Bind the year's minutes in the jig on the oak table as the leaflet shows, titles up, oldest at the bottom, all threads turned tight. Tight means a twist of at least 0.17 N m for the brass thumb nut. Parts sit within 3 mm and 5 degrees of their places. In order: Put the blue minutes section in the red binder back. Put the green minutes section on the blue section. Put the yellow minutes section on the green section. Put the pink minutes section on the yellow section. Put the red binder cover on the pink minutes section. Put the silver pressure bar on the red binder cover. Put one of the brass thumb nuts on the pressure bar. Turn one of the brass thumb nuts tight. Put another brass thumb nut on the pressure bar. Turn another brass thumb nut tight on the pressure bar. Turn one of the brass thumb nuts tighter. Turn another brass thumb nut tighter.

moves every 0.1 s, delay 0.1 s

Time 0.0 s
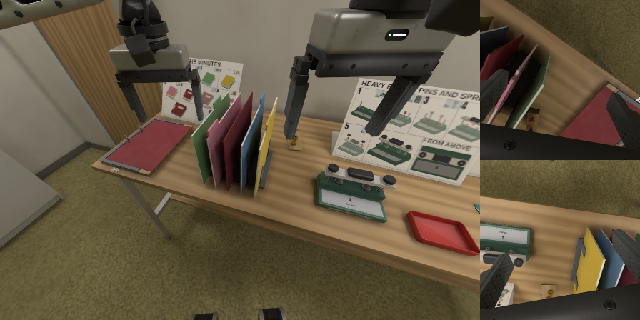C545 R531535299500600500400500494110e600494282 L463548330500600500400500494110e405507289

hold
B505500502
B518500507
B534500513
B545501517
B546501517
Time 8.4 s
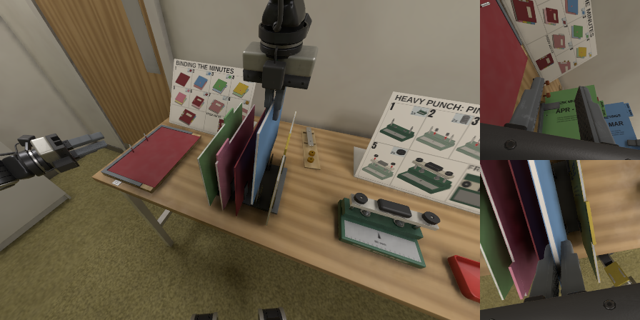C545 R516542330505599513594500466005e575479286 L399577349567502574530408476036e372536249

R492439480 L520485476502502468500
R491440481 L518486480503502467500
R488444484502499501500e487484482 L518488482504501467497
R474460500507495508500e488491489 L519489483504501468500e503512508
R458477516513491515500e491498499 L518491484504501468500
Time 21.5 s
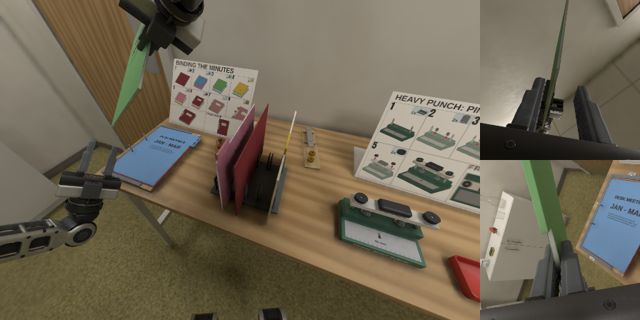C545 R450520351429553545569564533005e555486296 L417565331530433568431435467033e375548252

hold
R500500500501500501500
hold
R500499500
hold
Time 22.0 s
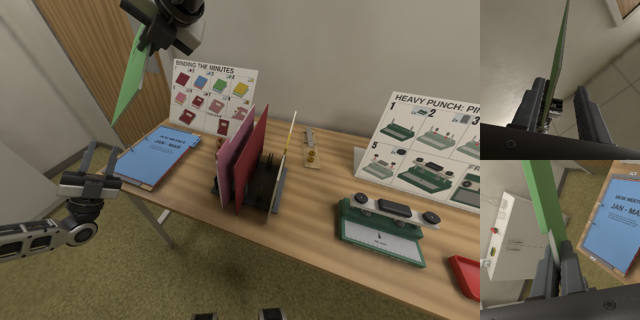C545 R450520351428553546569565533005e556486296 L417565331531433568431435467033e375548252

hold
hold
L500501500
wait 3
L503493507496496497497
L506487515490491495495
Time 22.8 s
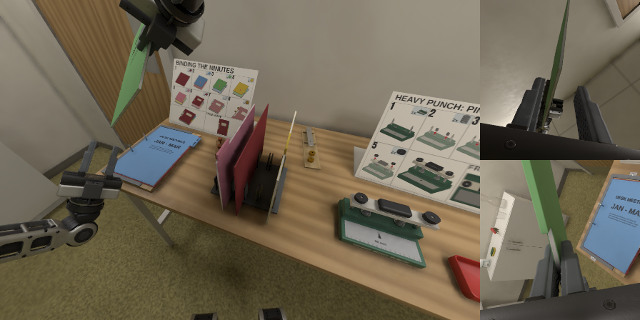C545 R450520351428553546569565533005e556486296 L417565331530433568431435467033e375548252

L507483518487488494500
L507484518486487494500
L507484518486487493500
L507485517487488494496
L506488513490491495500
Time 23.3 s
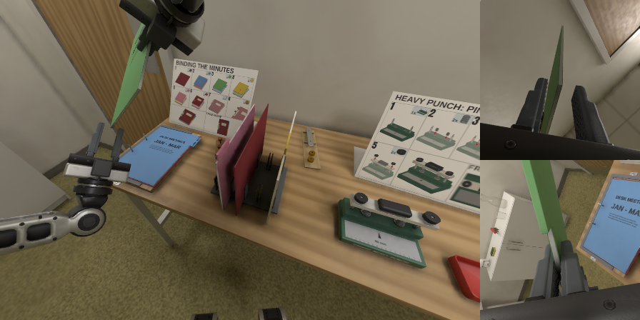C545 R450520351428553546569565533005e555486296 L421556341505450586431436467024e374545252

L504492509493493496500
L503495506495496498500
L502496504497497499475
L501498502498498499500
hold
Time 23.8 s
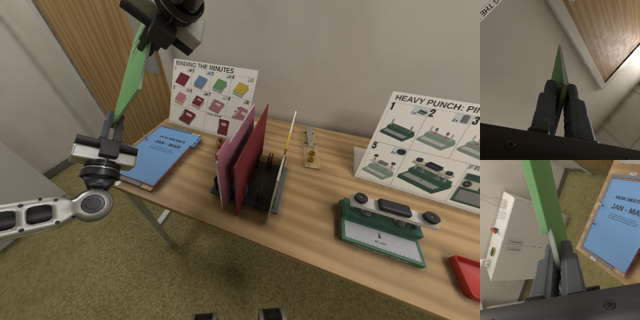C545 R450520351428553545569565534005e556486296 L423553345494459591431435467005e375544254

hold
hold
hold
R500500499500500500525
hold
R500500500
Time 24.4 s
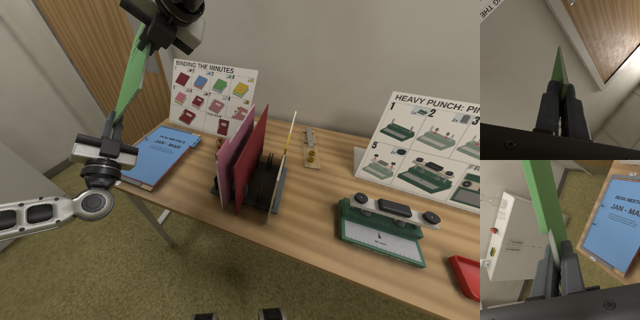C545 R450520351428553545569565533027e555486296 L423553345494460592431435467005e375544254

hold
hold
R500500500
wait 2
R509493494500500500503 L493503504e500497502
R520487488500501500504 L485508507501500500500
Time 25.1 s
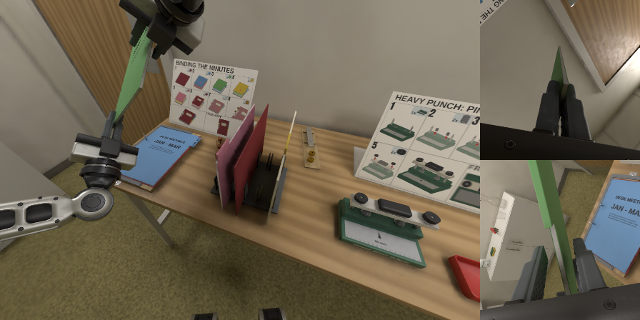C545 R450520350428553545569565533030e557485295 L422553345494460592431435467005e375544254

R533488485497503497500 L481511508500501504500
R541498485494505493500 L479515508498502509500
R549512487489508488500 L475519509497503515500
R556525489485511484500 L470524509496504519500
R560531489483513482500 L467527510496505522500
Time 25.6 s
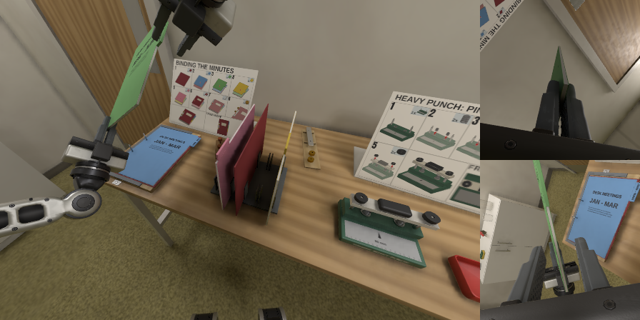C545 R471519343440566545579558520034e571480289 L411562350505464593443422473005e373541249

R561531487483513482500 L467529511495504522500
R561530485483513481500 L468531513492502521500
R561529484484513481500e512495489 L469533514490501520500
R561528482484513480500 L470534515490501520500
R560526481485513480500 L473534515491501519500e505501515
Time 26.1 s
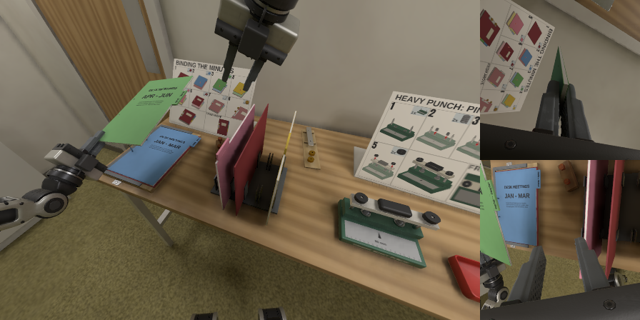C545 R503535336476591532594530485034e580478283 L394579356524485596479403490005e373541250

R554526482485512481500 L479532512493500515500
R545527484487511484500 L484528509495500509500
R531529490492506490500 L490528504498500504500
R518529495496502495500 L495526502
R509525499 L498523500
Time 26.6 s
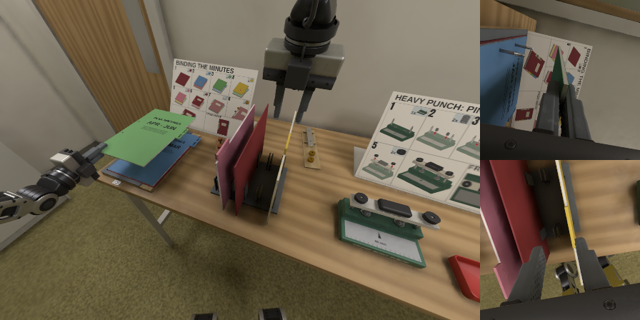C545 R526549329504599515594501466034e584480283 L385596361527500596501400500005e377546258

R503519500 L498517500501500498500
R500513500e503509507 L499511499
R500508500e505510506 L500507500
hold
R500501500 L500500500
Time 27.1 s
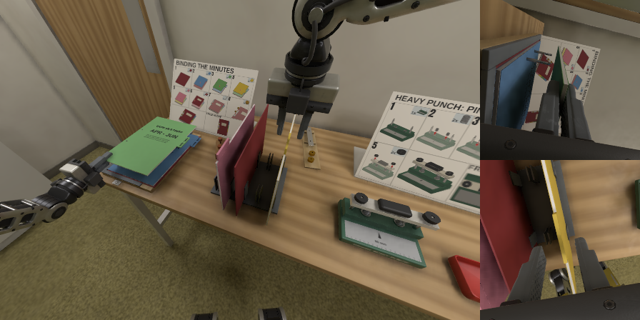C545 R527557328505599514594500466034e585484286 L384603361527500596500400500005e379550260

hold
R500500500
hold
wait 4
R501510501 L501501499
R501520502500500500496 L501503499
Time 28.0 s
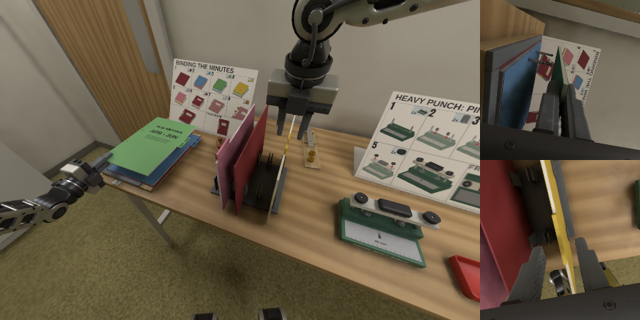C545 R527557329505599514594500466034e585484286 L384603361527500596500400500005e379550260

R502525503 L500505500
R502524503e501512510 L500504500
R501523503e501513510 L501505499
R501521503501500500497 L501504500
R501518503 L500502500
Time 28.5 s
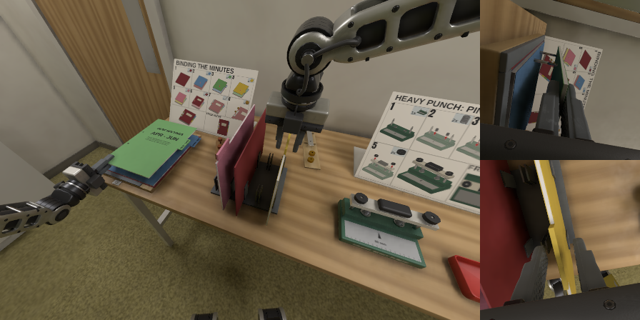C545 R528570330505599513594500466027e584490291 L384606361527500596500400500005e380552261

R501513502e502510506 L500500500
R500509501
R500506501
R500503500
hold
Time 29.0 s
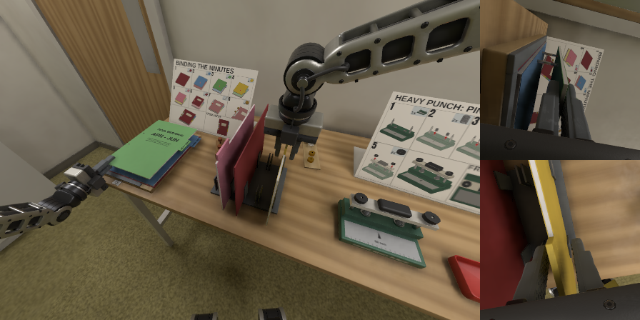C545 R528576331505599514594500466027e585494293 L384607361527500596500400500005e381553262

hold
R500500500500500501473
hold
R500500500500500500500
hold
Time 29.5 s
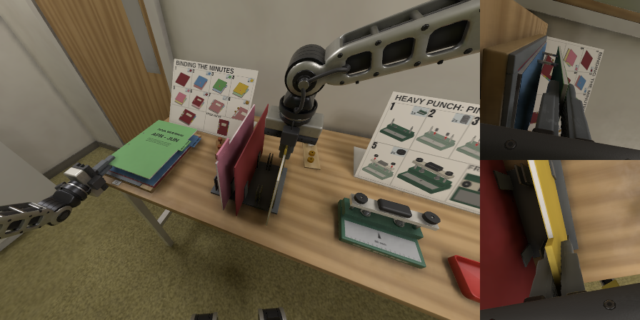C545 R528576331505599514594500466005e585494293 L384607361527500596500400500005e380553262

hold
hold
R500486500 L500504500499500499500
R500473500 L501509501498500500500
R500463499 L501510499498500501500
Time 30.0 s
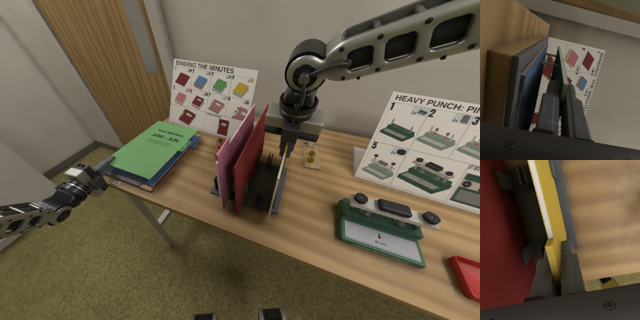C545 R528571331505599514594500466005e586492292 L384609361527502596501400502005e381553262

R499461498 L500508498498500500510
R498459495 L500503498499500499503
R496457490 L500500499
R494451483e499480482 L500499499
R492446477e497477480 L499497499500500500507
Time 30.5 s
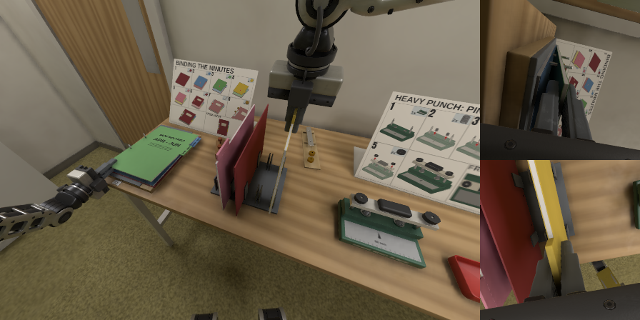C545 R527548327505599514594500466005e587484284 L384611361527504596501400504006e381554262

R490443474e496478479 L497497494
R490443474e494479480 L495499488e495494494
R490443474 L494501483e494494492
R488445476501500501500 L493500481
R476456489504497505500 L493498477501500500500
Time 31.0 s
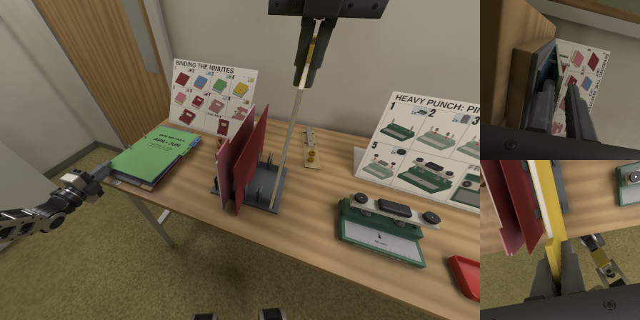C545 R521518313504599514594501466005e583473274 L382610354527504596501400504013e378551258

R463470507508493510500 L494492475503501498506
R451484523512490515500 L501478474507503494500
R444494533514489518500 L510462474511505489507
R441500537515488519500 L515449472515506486500
R440503538516488519500e484509519 L518444470518507484507
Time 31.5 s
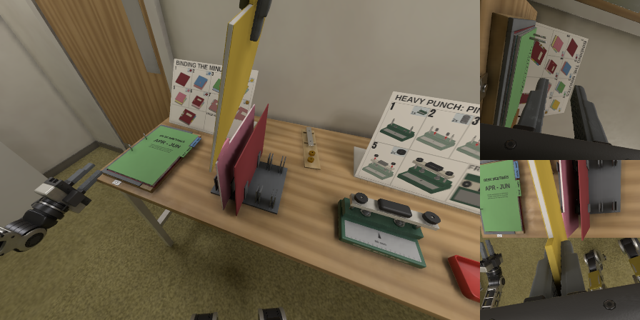C545 R496510324475591532594531486005e575473280 L384595340531486594487401489026e372545247

R441506536516488518500e483511519 L523444471519508483500
R442509535515488517500e481514522 L529446474520509482500
R444512534514488516500 L540454483518511479500
R446515532514489515500 L548465492514513478500
R453514527513491513500 L548477499510513481500e506510521
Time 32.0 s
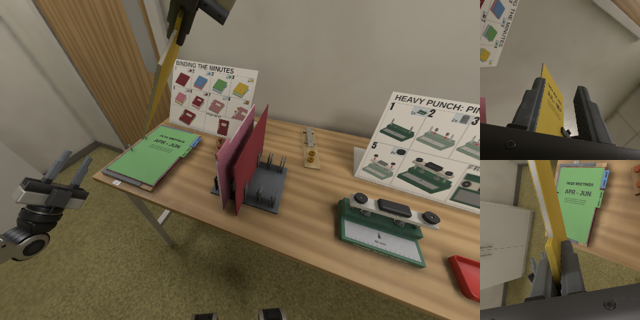C545 R465515342442568544580557517005e564481291 L402570329533447578450420466033e371543243

R462511522511492511500 L540486502508510485500e508511525
R473507516508494508500 L529491503506507489500
R481505511505496506500 L520495502504505493500
R488503507504498504500 L513497501503503496500
R493502504503498503500 L508498501502502497500
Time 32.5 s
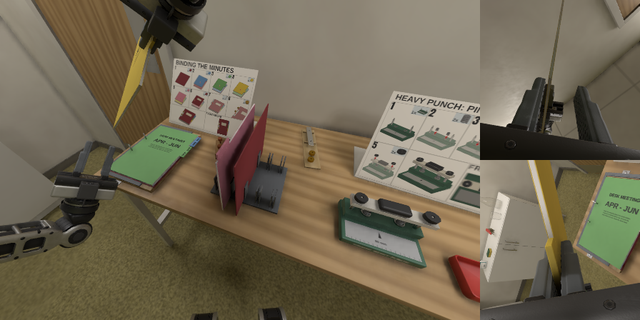C545 R451519350430554546570564532005e557488297 L416565330531433568432434466033e375547252

R497501502 L504499500
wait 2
L500500500
R500499500
hold
R500499500501500501500 L500500500
hold
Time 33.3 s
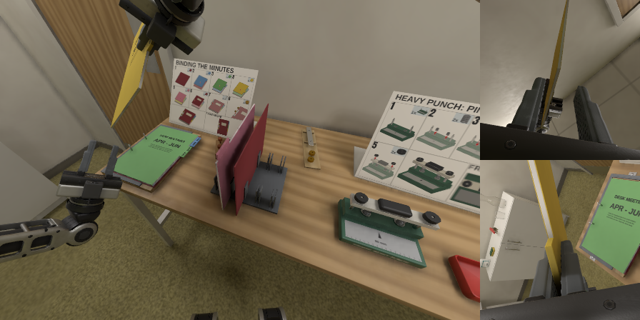C545 R450519351428553545569564533005e556489298 L417565331531432567431436467033e375548253

hold
L503494507495495498497
L505488515490490495495
L507484518487488493500
L507483519486488493500
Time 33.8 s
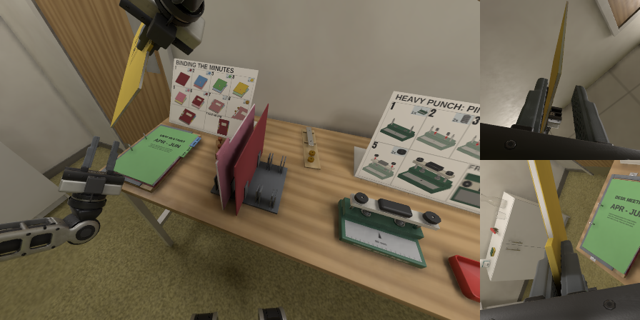C545 R450519351428553546569565534005e556489298 L418561335521438576431436466028e374546251

R500499500 L507484518486488494500
L507486516487488494496
L506488513490490495500
L504492509492493497500
L503495506495496498500
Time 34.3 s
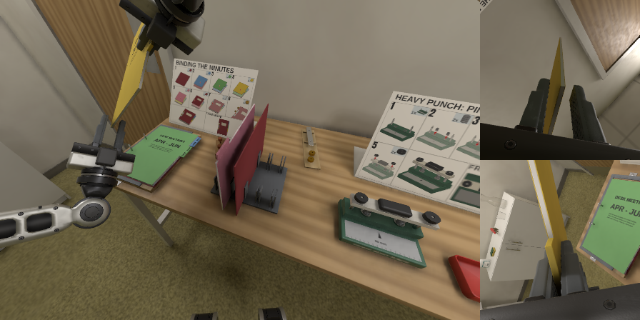C545 R450519351428553546569565534005e556489298 L422554343498456590431435466024e374544253

L502497504497498498476
L501498502498499499500
hold
hold
hold
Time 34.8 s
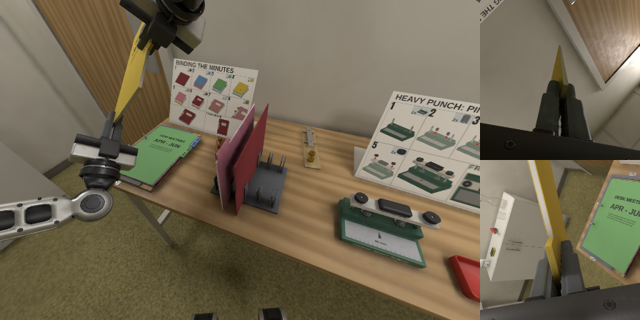C545 R450519351428553546569565533005e557489298 L423553344495459591431435467005e374544254

hold
R499500500500500500525
hold
hold
R501500500
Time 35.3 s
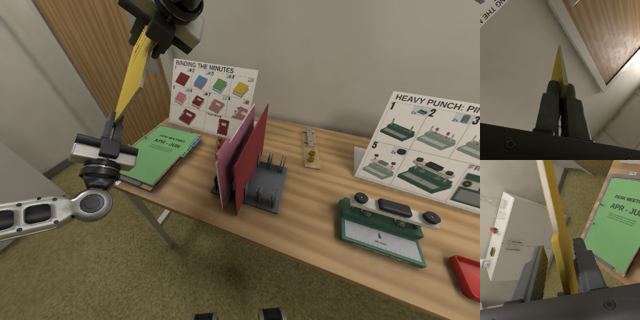C545 R450519351428553545569565533030e556489298 L422553345495461592431435468005e374544254

hold
hold
hold
hold
R510493494500500500503 L493503504
R521487488499501499504 L486507508
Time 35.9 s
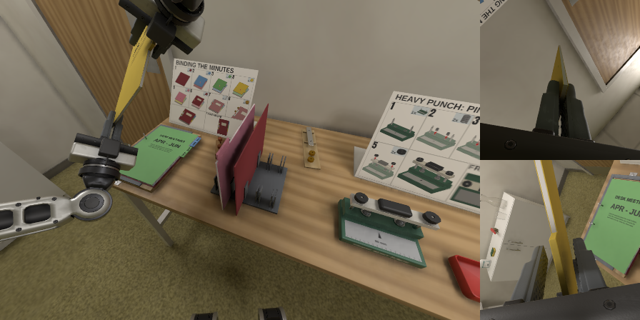C545 R452519350428553546569565533033e558488297 L422554345495460592431435468005e374544253

R530491486496503496500 L482511509500500503500
R533503488492507491500 L480514508498501508500
R535519494486511485500 L473520509496503515500
R535530497482514481500 L468524510496504519500e495491489
R535536498481515479500 L466528511495504521500e497493494
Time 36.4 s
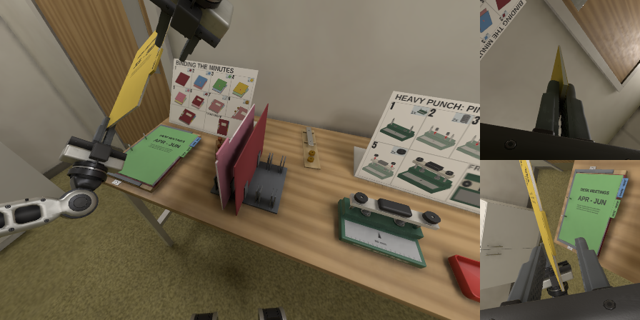C545 R469523345447573544584554511034e564483293 L409563350507465593446420475005e372541249

R536535496481515478500 L467529512494504522500
R538533493481515478500 L467531513492503522500
R537532491482515477500 L468533514491502521500
R534531490483515477500 L471534515491501520500
R529529491484513479500 L474534514491501519500
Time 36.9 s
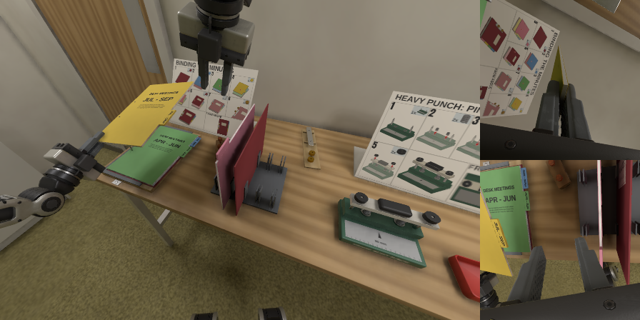C545 R488540342493597523595514473034e556484294 L392581357524488596483402492005e373540250

R521531494490508487500e488507506 L479531511493500515500
R513532498496503495500e500506505 L484529508496500510500
R507527499 L491527504498501504500
R503520501 L495526502
R500513501 L497523500
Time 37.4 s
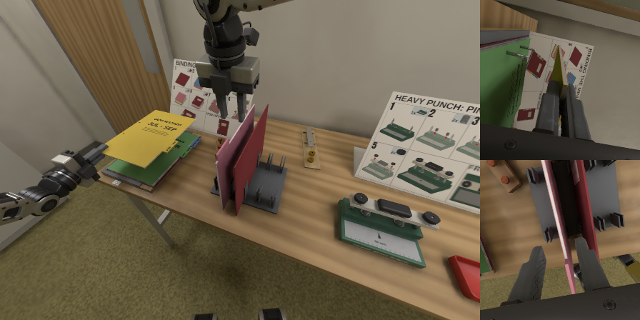C545 R495555340505599514594500466034e553488297 L384597361527501596501400501005e376546257

R500509500 L498517500
L500511499501500499500
L500507499
hold
L500500500
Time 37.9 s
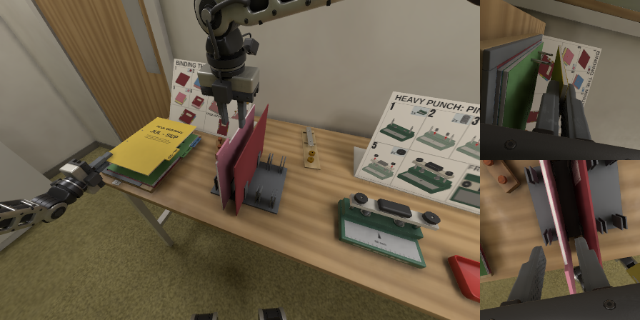C545 R495558340505599514594500466034e553488298 L384603361527501596500400500005e379550260

hold
L500499500
R500502500500500500497
R500510501500500500497 L500501500
R500519502 L500502500
R501524503 L500503500502500499500
R501524503500500500497 L500503499
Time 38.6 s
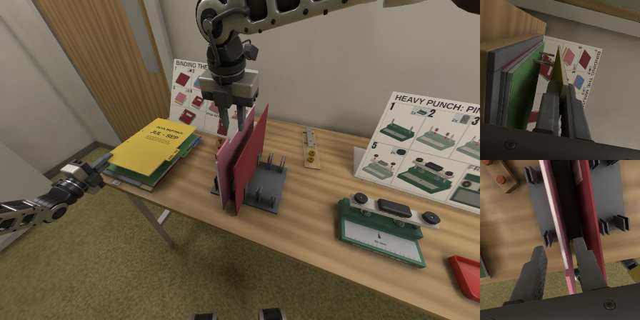C545 R495563341505599514594500466031e553491299 L384604361527500596501400500005e379551261

R501523503 L501504499
R501521503 L500503500e503502505
R502517502 L500504500
R501513502 L500503500
R500509501
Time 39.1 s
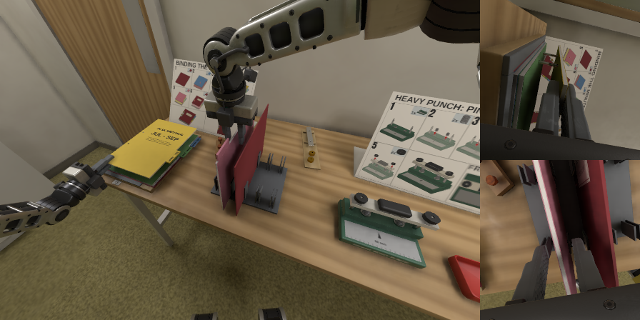C545 R496574343505599514594500466028e552496302 L384606361527499596500400499005e381553262

R500506501500500501497
R501503500
R501501500
hold
R500499500500500500475
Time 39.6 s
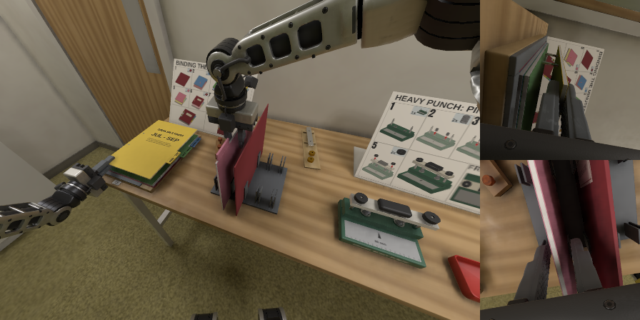C545 R496576343504599514594501466025e553497302 L384607361527500596501400500005e381553262

hold
hold
hold
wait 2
R500487500 L501504501499500499500
R500473500 L501508502497500500500
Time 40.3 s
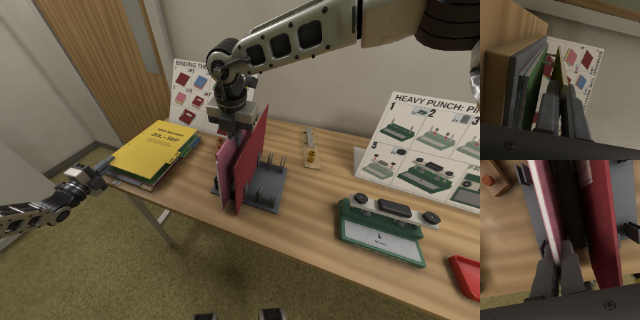C545 R496574343505599513594500466005e553496302 L384607361527500596500400500005e381553262

R499464500 L501508500496500500500
R499462498 L500504499498500500510
R498461495 L500504498498500500503
R497459492 L500502498
R494453485 L500500499
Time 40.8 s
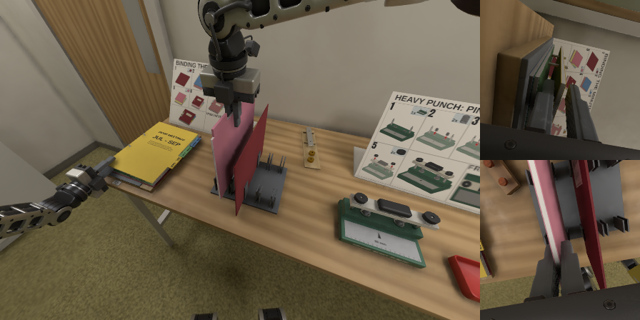C545 R495554341504599513594500466005e554488297 L384610361527504596501400504006e381553262

R492447479e496475481 L499497499500500500507
R491445475 L497497494
R490444474 L495499488
R490444474 L493500483
R490446476501500500500 L493500481
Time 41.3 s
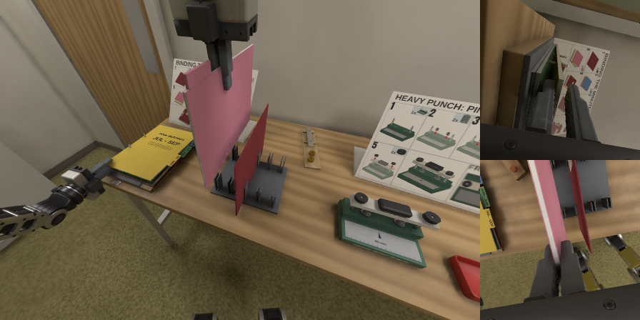C545 R490525328505599514594500466005e552476287 L382609357527504596501400504013e379551259

R486455484504497504500 L492498478
R479466495507494508500 L494492475502501499506
R472481511511491515500 L502478474507503494500e490489482
R466494523515488520500 L511464474512505489507e491487482
R465502528517486522500 L517452473516506485500e491487478
